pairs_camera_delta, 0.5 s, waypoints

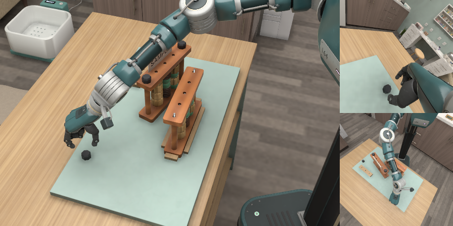R -254 90 1281, 0 69 72, -99 10 -8, 30, tips 15 15 125, 15 78 126, 6 43 74, -10 40 66, -21 39 60. Base. Camera 1064, 0 -69 -72

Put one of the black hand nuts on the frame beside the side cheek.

position x=+1 y=+23 z=+26 rotation rx=+0.0 ry=-0.3 rz=-0.4 grip=-11 thumb thumb_x=+0 thumb_y=+7 thumb_z=+0 index index_x=+0 index_y=-10 index_z=+0 middle middle_x=+0 middle_y=+0 middle_z=+1 ring ring_x=+0 ring_y=+0 ring_z=+0 little little_x=+1 little_y=+0 little_z=+0
